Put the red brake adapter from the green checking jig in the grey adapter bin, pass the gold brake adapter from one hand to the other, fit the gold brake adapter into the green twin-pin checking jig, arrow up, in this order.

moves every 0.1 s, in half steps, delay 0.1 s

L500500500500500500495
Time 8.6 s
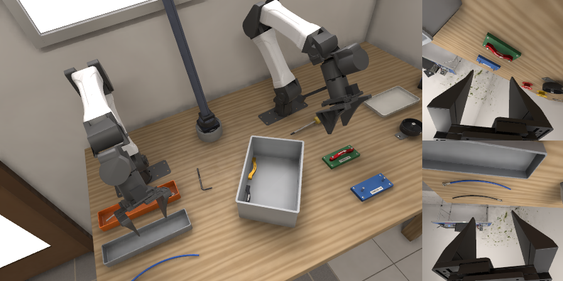C547 R440654319533579448578508562075 L576656391522575437577526558075

L502502499502506499500
L504504498501516497495
L504508495503532494500
L507510492503548489495
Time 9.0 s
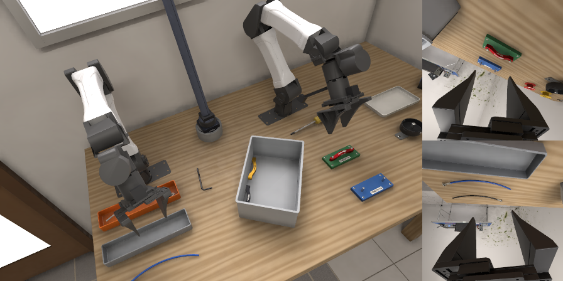C547 R440654319533579448578508562075 L576657391518575436581525553066

L511512490505562488500
L512514489506568486496
L512516489506570486500
L512518489506570486495
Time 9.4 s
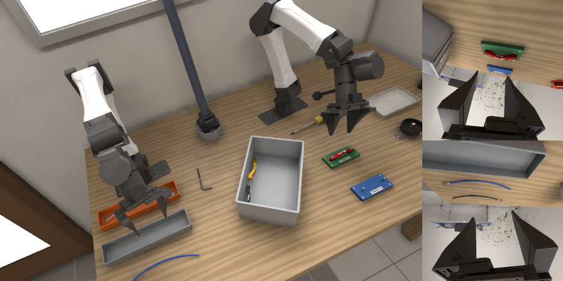C547 R440654319533579448578508562075 L578660389498577436598515516057

L513518491509570486500
L512518494509570486496
L513518495506572486500
L512518494506572486495
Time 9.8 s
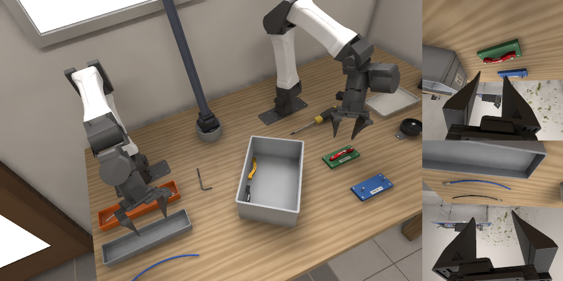C547 R440654319533579448578508562075 L580664387477582447595506469048

L512518494507570487500
L512516494507570487495
L513518495507570487500
L512518494507566487496
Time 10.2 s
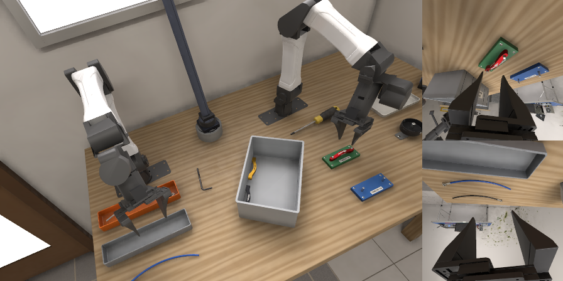C547 R440654319533579448578508562075 L583667386464587465570501428038

L512516494507558487500
L510510493504542491500
L507506496502526495500
hold
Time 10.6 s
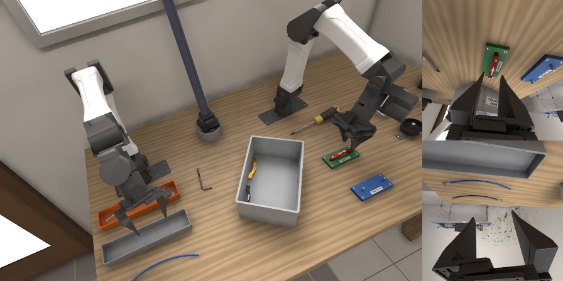C547 R440654319533579448578508562075 L585670385461590482541500409034

L502502499502504499500
L501500497
hold
L500500500500500500497
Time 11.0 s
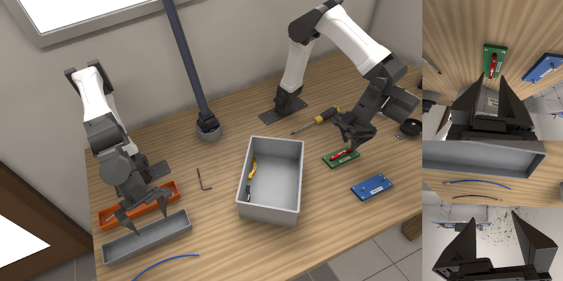C547 R440654319533579448578508562075 L585670385461591484539500408034

L494504497501498502500
L481512490502496504500
L473522487505492504500
L470530486505492506495
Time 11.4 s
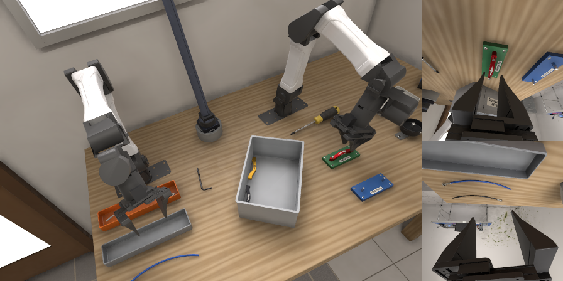C547 R440654319533579448578508562075 L583671384460590483540501409031

L474530489
L484526495502498504500
L492518497
hold
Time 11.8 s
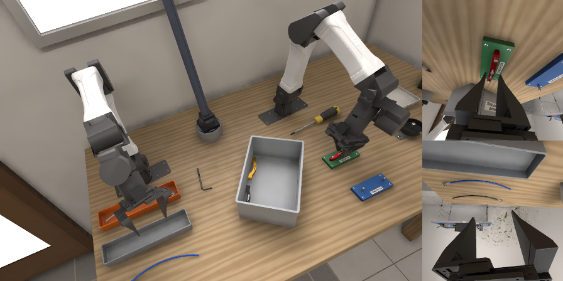C547 R440654319533579448578508562075 L579676382459590484543503410026

hold
L496504500501500502474
hold
hold
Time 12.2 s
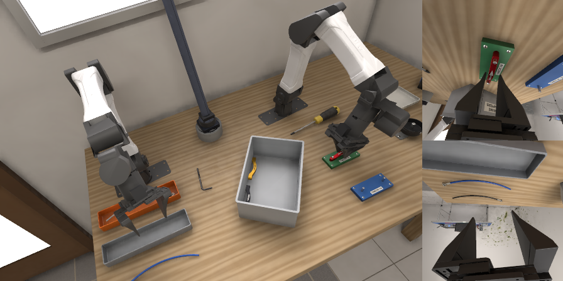C547 R440654319533579448578508562075 L579677382459590484543504410016

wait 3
L500494496
L500484496
L499472494
L499464494497500499500
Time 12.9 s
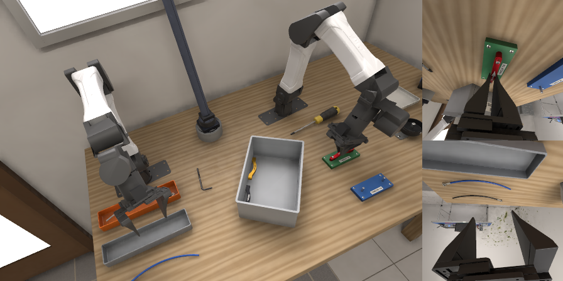C547 R440654319533579448578508562075 L579676383458589485543505410009

L498462496
L499468498499500498500
L498480496
L501490497
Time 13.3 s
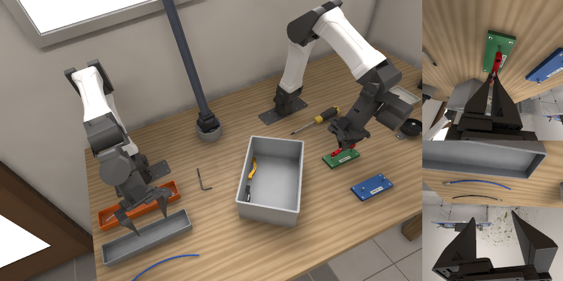C547 R440654319533579448578508562075 L579670383458590485543505410009

hold
hold
L493482490495504498500
L481468481491510496500
L466448466485516492500
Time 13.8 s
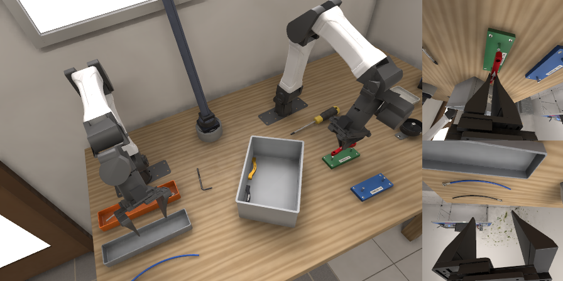C547 R440654319533579448578508562075 L578669382458590485543505410009

L450434456479520490500
L436428450478524491500
L422434450480526492500
L412446451483528493500
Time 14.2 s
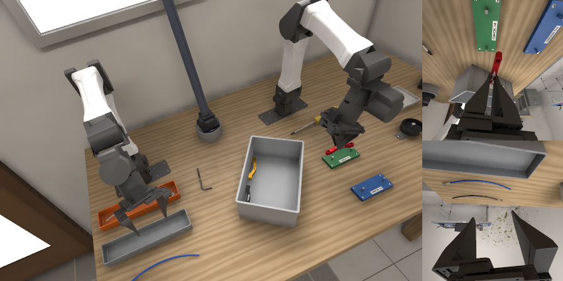C547 R440654319533579448578508562075 L569657374461590479530491405009

L405456452487526496500
L399468453488526499500
L396476452489524501500
L395484453492524502500
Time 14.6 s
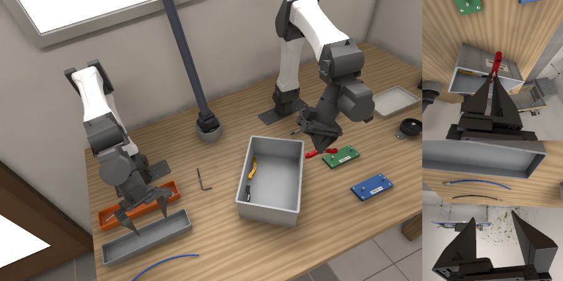C547 R440654319533579448578508562075 L551649365459589478512481403009

L391490450495524503500
L394500451501526502500
L400516455507528501500
L421544464521526496500
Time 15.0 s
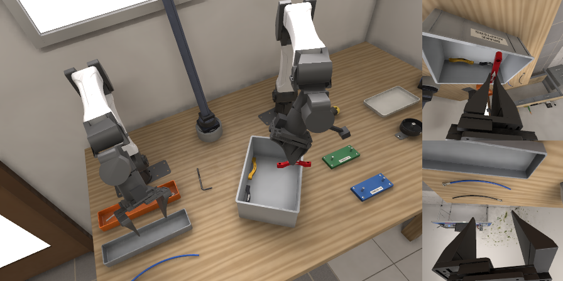C547 R440654319533579448578508562075 L530647356454587482496478402009

L446568478533524494500
L473566491535518493500
L491550500527512495500
L499524503514506497500
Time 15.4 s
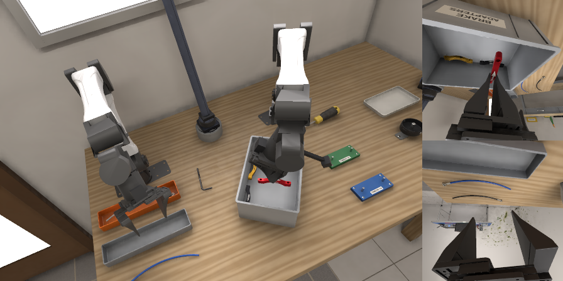C547 R440654319533579448578508562075 L519658351456590506480496402009

hold
hold
L499504498
L497506499
L500520500
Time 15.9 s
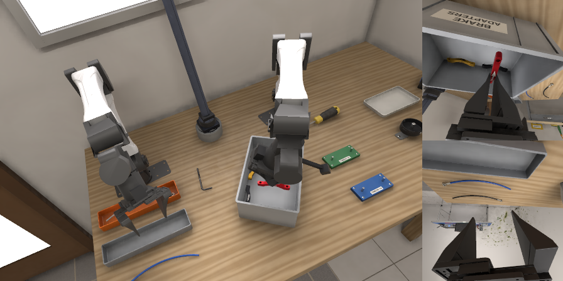C547 R440654319533579448578508562075 L519661351457590512478502403009

L500538500501500502500
L499560503
L498572501501500502500
L500564500
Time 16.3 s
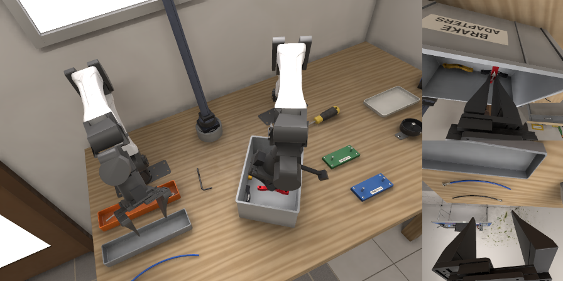C547 R440654319533579448578508562075 L519669351457589512478502402009

L499550498
L499534498
L500528500
hold
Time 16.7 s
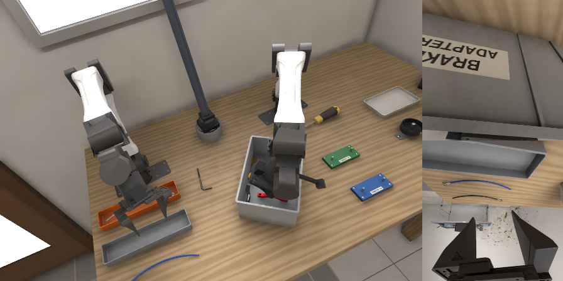C547 R440654319533579448578508562075 L518677350457589512478502402009

hold
hold
L501506502501500502515
hold
L499506503502500499500
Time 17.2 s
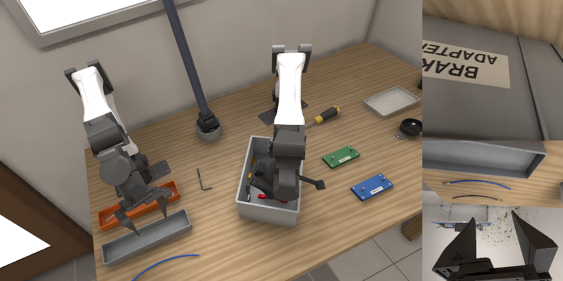C547 R440654319533579448578508562075 L519678350456589511478502402018

hold
L503504501
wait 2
L500490500
L501474502503496501500
L497460513509484500500
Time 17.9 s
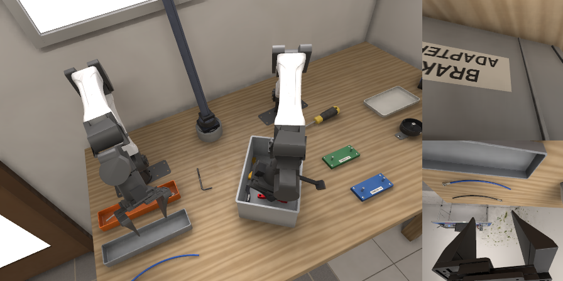C547 R440654319533579448578508562075 L519678351457589512478502402024

L497454524518468500496
L496458531526448498500
L488466533533434499492
L488474533536426500500
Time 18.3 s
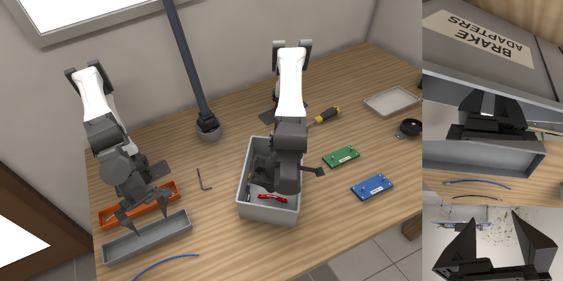C547 R440654319533579448578508562075 L518671355455588514498514401020

L483478533538426499496
L485482537538426499500
L485486537539426498497
L485492537539426498500
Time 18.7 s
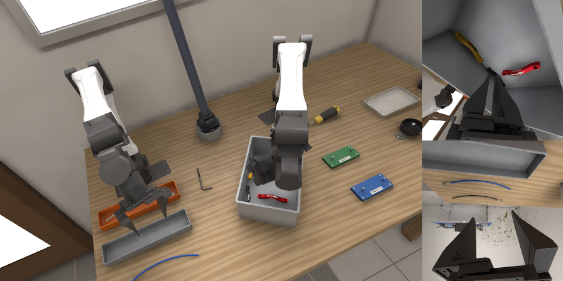C547 R440654319533579448578508562075 L516668362450586512545538419012

L484496535538426499500
L485502537538428499500
L486506534534434500492
L489506526527448500500
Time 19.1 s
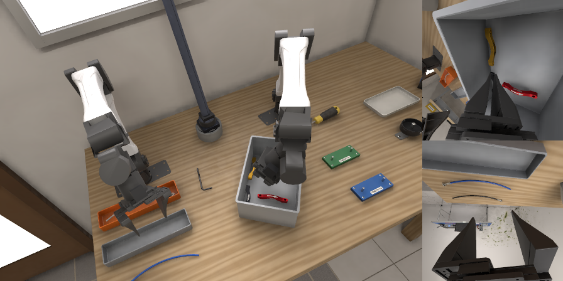C547 R440654319533579448578508562075 L513667369446584508577553464008

L492504520521462501500
L497500511510480502500
L498500505503492501500
hold
